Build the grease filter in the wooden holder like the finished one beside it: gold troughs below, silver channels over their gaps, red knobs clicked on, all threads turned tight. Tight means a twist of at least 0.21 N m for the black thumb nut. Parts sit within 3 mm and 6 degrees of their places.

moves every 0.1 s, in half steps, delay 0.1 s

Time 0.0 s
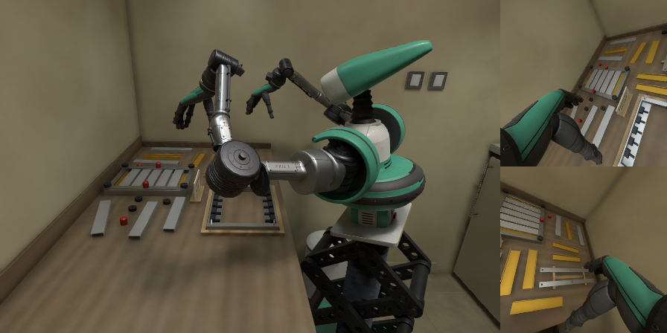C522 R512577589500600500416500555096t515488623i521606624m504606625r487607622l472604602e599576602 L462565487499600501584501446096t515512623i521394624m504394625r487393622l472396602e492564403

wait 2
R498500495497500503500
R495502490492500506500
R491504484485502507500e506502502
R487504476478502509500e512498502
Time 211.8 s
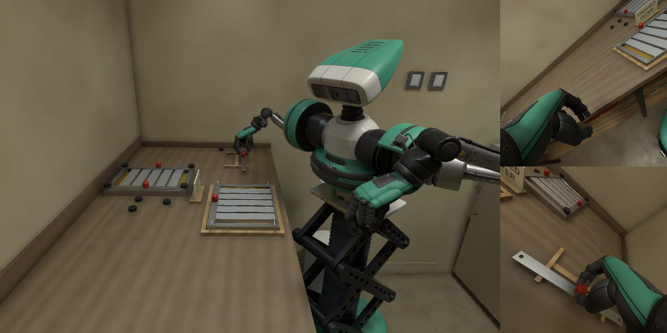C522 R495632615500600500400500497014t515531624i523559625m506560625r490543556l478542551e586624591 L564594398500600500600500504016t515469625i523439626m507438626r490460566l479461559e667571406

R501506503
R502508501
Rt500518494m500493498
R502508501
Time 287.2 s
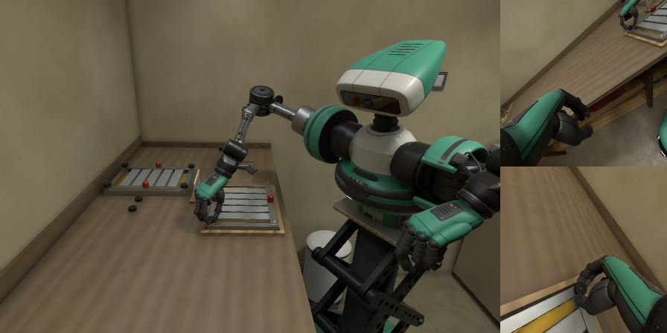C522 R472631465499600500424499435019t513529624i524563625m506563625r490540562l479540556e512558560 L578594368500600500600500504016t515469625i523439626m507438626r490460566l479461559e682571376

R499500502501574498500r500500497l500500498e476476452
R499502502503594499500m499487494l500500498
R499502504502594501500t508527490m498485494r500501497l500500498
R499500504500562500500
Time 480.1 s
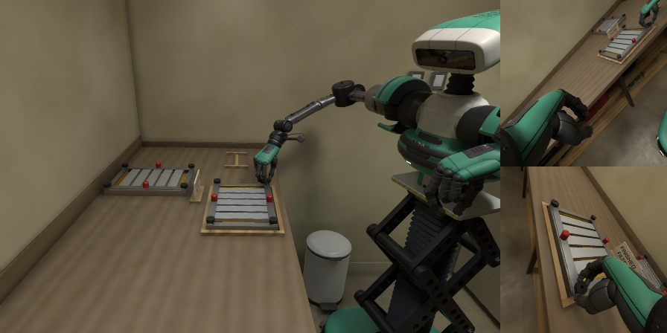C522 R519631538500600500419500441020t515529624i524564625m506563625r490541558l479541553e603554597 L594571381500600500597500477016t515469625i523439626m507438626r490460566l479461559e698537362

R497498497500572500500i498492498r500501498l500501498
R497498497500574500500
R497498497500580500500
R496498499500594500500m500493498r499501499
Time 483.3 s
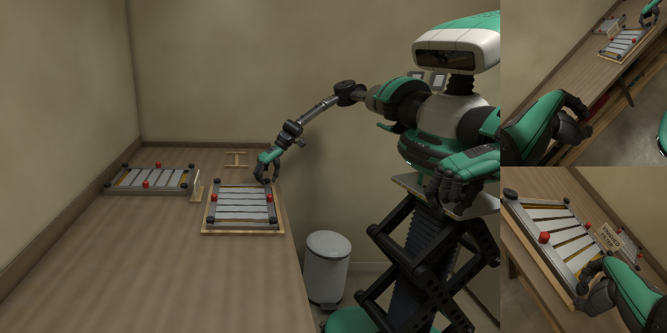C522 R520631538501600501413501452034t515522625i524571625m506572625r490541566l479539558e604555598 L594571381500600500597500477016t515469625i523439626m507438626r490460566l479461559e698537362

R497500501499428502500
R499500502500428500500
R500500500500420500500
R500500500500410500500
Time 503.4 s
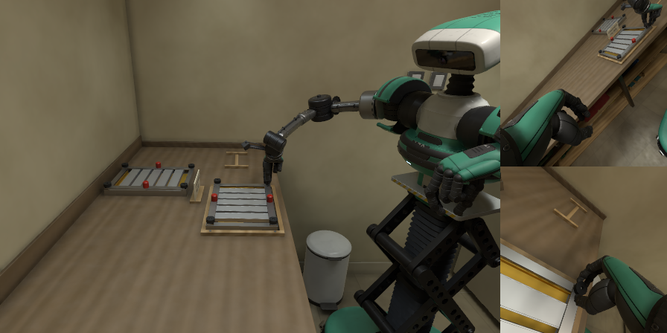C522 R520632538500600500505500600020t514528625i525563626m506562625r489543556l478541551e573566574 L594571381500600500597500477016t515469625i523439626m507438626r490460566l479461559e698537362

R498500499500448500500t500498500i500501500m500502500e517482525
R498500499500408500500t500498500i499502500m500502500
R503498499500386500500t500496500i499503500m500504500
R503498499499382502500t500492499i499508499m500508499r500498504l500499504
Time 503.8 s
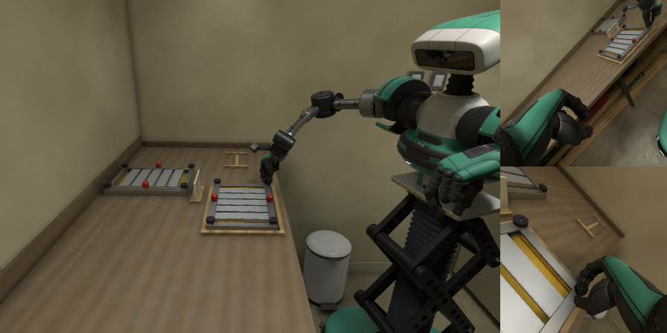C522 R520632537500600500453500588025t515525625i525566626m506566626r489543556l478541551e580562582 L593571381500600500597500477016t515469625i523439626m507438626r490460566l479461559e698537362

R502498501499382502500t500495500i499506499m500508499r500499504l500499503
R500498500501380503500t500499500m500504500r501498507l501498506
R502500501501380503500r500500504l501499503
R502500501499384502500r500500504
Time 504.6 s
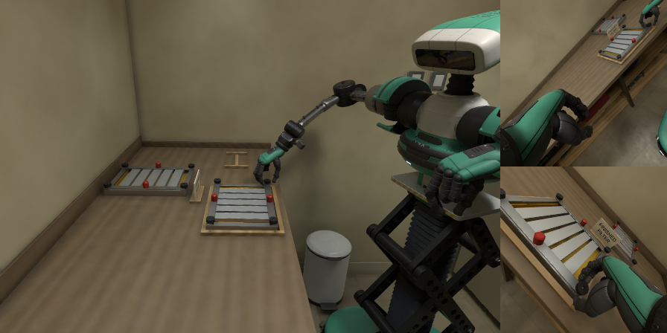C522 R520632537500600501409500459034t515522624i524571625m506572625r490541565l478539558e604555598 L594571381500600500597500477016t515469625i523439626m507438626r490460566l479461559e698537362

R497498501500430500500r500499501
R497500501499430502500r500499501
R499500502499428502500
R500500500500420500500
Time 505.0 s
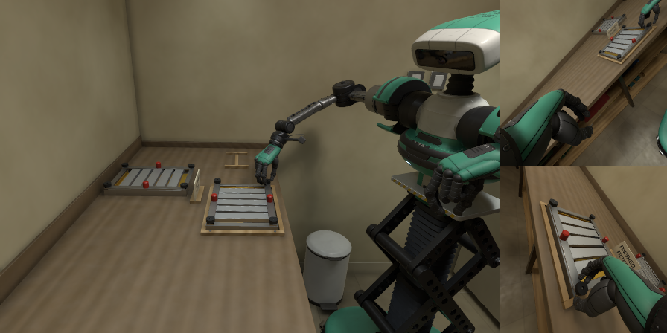C522 R520632538500600501439500421034t515522624i524571625m506572625r490540566l479539559e602555597 L594571381500600500597500477016t515469625i523439626m507438626r490460566l479461559e698537362

R501500498500414500500
R499500497500402500500e436514465
R501500498500390500500
R498498499500384500500
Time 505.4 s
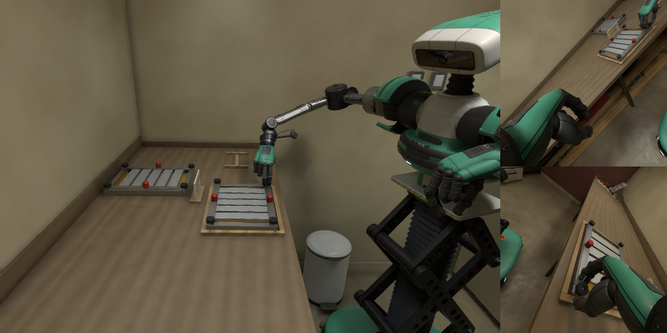C522 R520632538499600500503500400034t515522624i524571625m506572625r490540566l479539559e590558590 L594571381500600500597500477016t515469625i523439626m507438626r490460566l479461559e698537362

R500502500500382500500
R500502500500380500500e419514423
R501500498502380501500
R500500500504380501500
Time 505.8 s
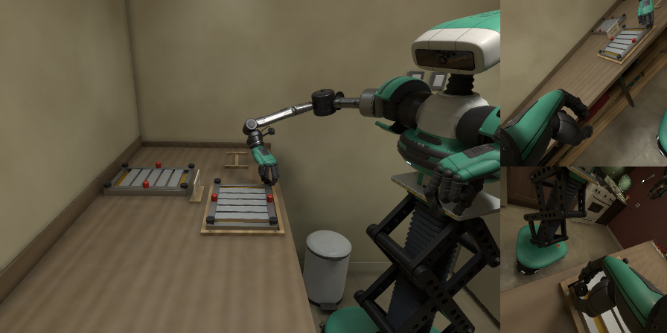C522 R520632537499600499583500444034t515522624i524571625m506572625r490540566l479539559e574562576 L593571381500600500597500477016t515469625i523439626m507438626r490460566l479461559e698537362

R502500501504380501500e454498436
R501500503504380501500
R499500502504382501500
R500502500504414501500
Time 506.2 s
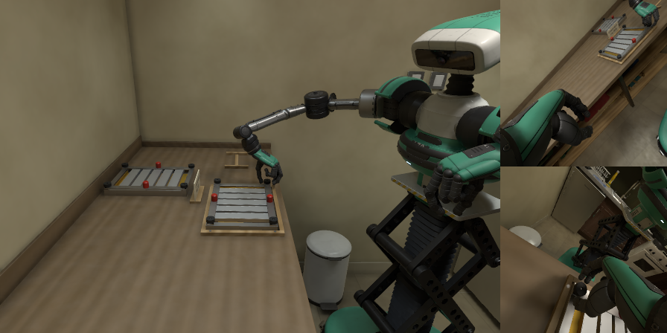C522 R520632537500600499599500514034t515522624i524571625m506572625r490540566l479539559e566562565 L593571381500600500597500477016t515469625i523439626m507438626r490460566l479461559e698537362

R500500500504460501500
hold
R499500502
R499500502500500500500
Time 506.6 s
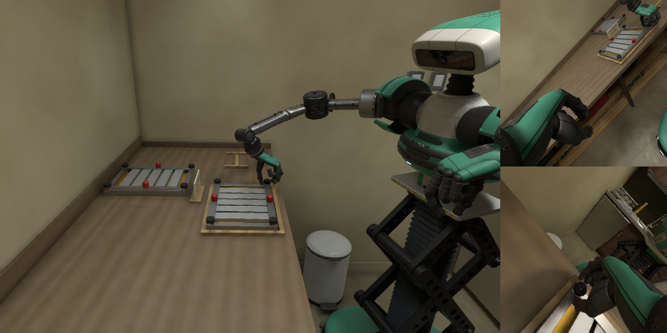C522 R520632537500600500595500531034t515522624i524571625m506572625r490540566l479539559e566561564 L593571381500600500597500477016t515469625i523439626m507438626r490460566l479461559e698537362

hold
Rt500504500i500496500m500496500
R500500500500502500500t500505500i500495500m500495500
R500500500500506500500t500505500i500495500m500495500
R500500500500506500500t500505500i500495500m500495500
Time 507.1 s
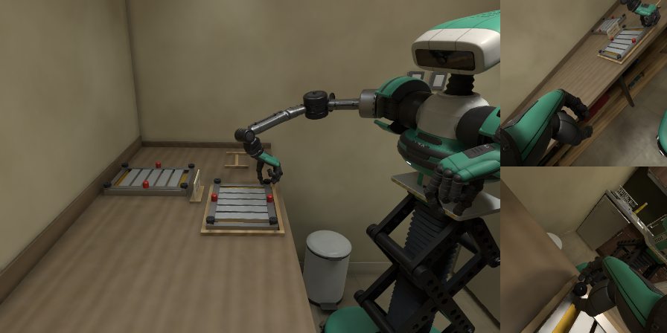C522 R520632537500600500595500531027t515526625i524567625m506568625r490540566l479539559e566561564 L593571381500600500597500477016t515469625i523439626m507438626r490460566l479461559e698537362

R500500500500518500500t501500500i500495500m500495500e500494500
R500500500500558500500i500495500m500495500
R500498500500594500500i500500499m500495500
R499500502500612500500m500495500
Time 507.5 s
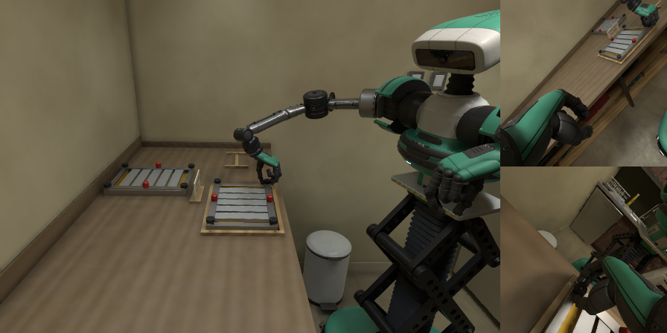C522 R520632537500600500600500493022t515525625i524563626m506562626r490540566l479539559e567562566 L594571381500600500597500477016t515469625i523439626m507438626r490460566l479461559e698537362

R499498502500614500500t500501500i500501500m500494500e536500555
R499498502498616499500t501507499i499496500m500497498
R497498501498616499500t501514497i499492499m499492496r500500497l500500498
R496498499497616501500t503521494i499490497m499487493
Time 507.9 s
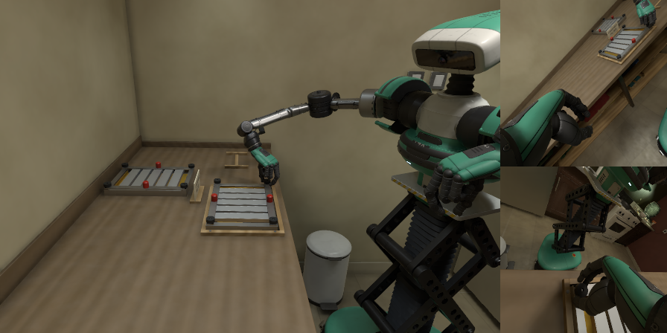C522 R521632538501600501571500430024t513525625i523562625m508567628r490540566l479539559e577562579 L594571381500600500597500477016t515469625i523439626m507438626r490460566l479461559e698537362

R492498497499616502500t503519495r500500497l501500497
R489498496499618504500t502517495i499495499r500500497l501501497
R482498496499616504500r500500497
R477498499500608506500m494483494r500500497l500500498
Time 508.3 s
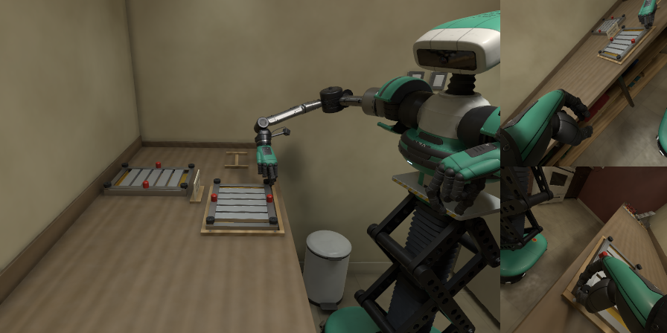C522 R524632538503600501499501400006t517539622i522553623m512568627r490540562l479540556e593559592 L595571381500600500597500477016t515469625i523439626m507438626r490460566l479461559e698537362

R472498503502600507500i500498499m494484494r500500497l500500498
R465496509501590509500t500503499i500497499m494486495l500500498
R478502509501556504500t498496502i501500500m497492497r500501497l500501498
Rt496501500i499496499m498490496l500501498
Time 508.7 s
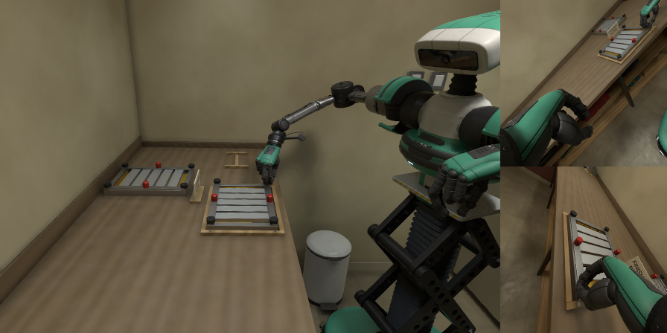C522 R521632535502600500439501421000t522544620i523555624m507560626r490540559l479540553e601555596 L594571380500600500597500478016t515469625i523438626m507438626r490460566l479461559e698537362

Rt494503499m499490496r500501498l500501498
R492502518i499494498m499489496r500501499
Rt494503499l500501499
R499502504500500500500i499493498r499501499
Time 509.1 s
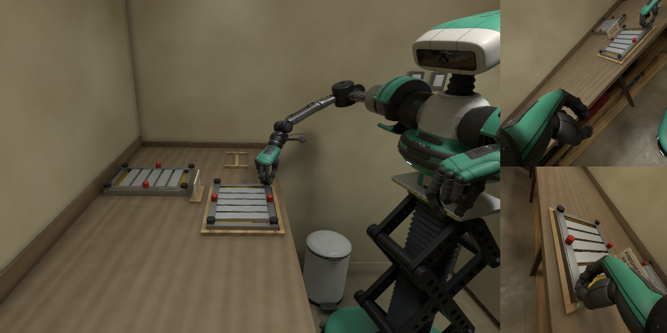C522 R521631535501600499436500423000t524545620i523555624m507560626r490541557l478541551e601555597 L594571380500600500597500478016t515469625i523439626m507438626r490460566l479461559e698537362

R499502504r499501499
Rt494504499m499489495r500501499
hold
Rr500501500
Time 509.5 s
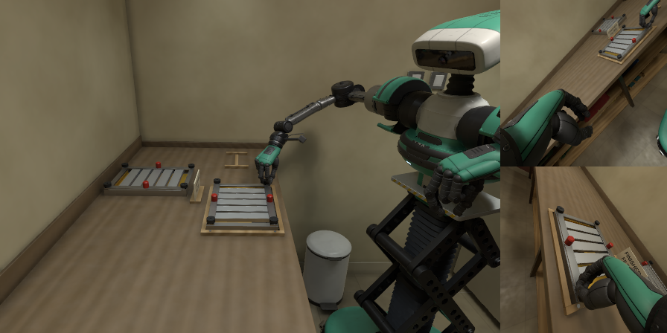C522 R521631535501600498436500423000t522545620i523555625m506558626r490542556l478542551e601555597 L593571381500600500597500477016t515469625i523439626m507438626r490460566l479461559e698537362

Ri499493497m500489495
R499502510502498501500t495501499i499496498m500492496r500500501l501499501
R499502510503496503500t494490502i500506500m500502498r500499502l501498503
R498502512505494504500t493480504i500514501m500511500r500498506l501497506
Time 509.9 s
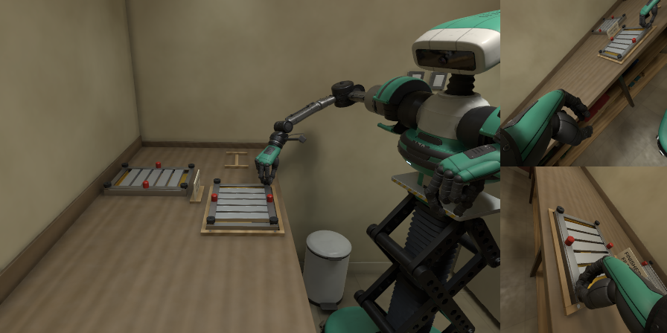C522 R521631535501600499436500423000t522545620i523555625m507558626r490543556l478541551e601555597 L594571381500600500597500477016t515469625i523439626m507438626r490460566l479461559e698537362

R496502518503492503500t493477504i501515501m500513500l500499505
R494504523504472501500t492475504m500513500l500499503
R493504521502440501500t492482501i500505500m499506500r500500502l500500502
R494502511500418500500t497495500m500501500r500500502
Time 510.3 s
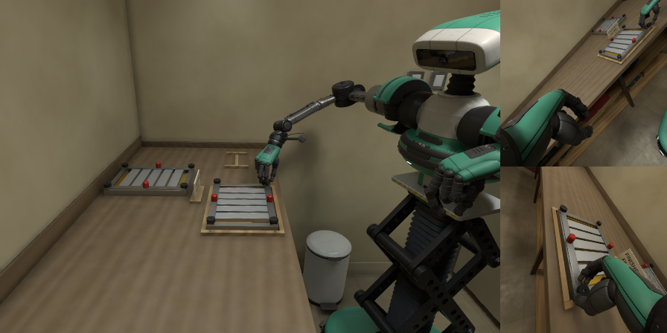C522 R521632538500600501447501415034t515521624i524570625m507572625r490541562l478539557e599556596 L594571381500600500597500477016t515469625i523439626m507438626r490460566l479461559e698537362

R497500503500404500500t500502500m500499500r500500502l501500502
R500500500500394500500t502505500r500500502
R501498498500388500500r500500502l500500502
R500500500502388501500t501502500l500500501e421520435
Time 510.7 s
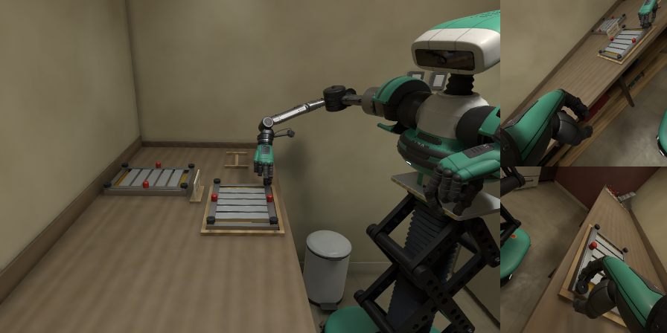C522 R520632539500600500514500401036t514521624i524571625m507572625r490541564l479539559e586562587 L593571381500600500597500477016t515469625i523439626m507438626r490460566l479461559e698537362

R498500499502388501500r500499501
R500500500502390501500
R500502500503390499500
R500500500504388499500e449498434
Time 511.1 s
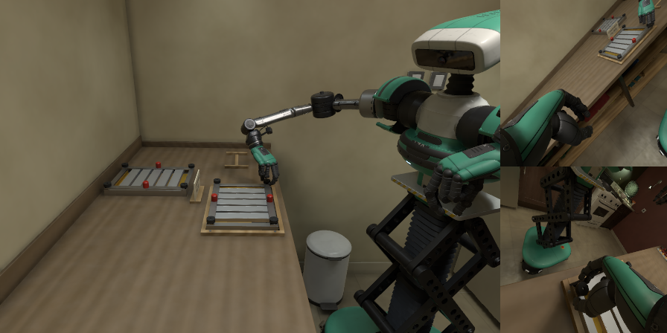C522 R520632538499600499580500440034t515522624i524571625m507572625r490540566l479539559e573565573 L593571381500600500597500477016t515469625i523439626m507438626r490460566l479461559e698537362

R500500500504388501500
R499500502504398501500
R499500502504436501500
hold
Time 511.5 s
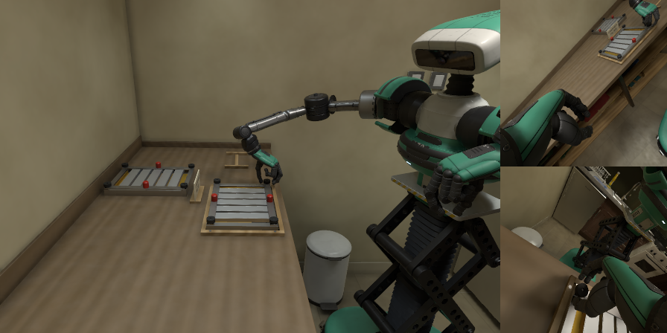C522 R520632538500600500600500509034t515522624i524571625m507572625r490540566l479539559e567564566 L593571381500600500597500477016t515469625i523439626m507438626r490460566l479461559e698537362

hold
hold
R500500500500500500500
Rt500501500
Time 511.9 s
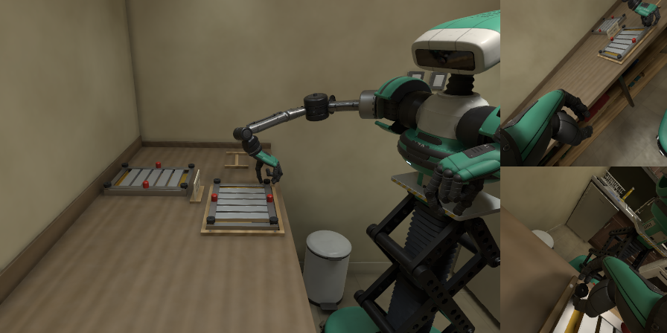C522 R520632539500600500599500513034t515522624i524571625m507572625r490540566l479539559e567564565 L593571381500600500597500477016t515469625i523439626m507438626r490460566l479461559e698537362

R498500499500502500500t500505500i500495500m500495500
R497500497500504500500
R495502496500504500500t500505500i500495500m500495500
R497502497500506500500t500505500i500495500m500495500
R500500500500524500500t500505500i500495500m500495500
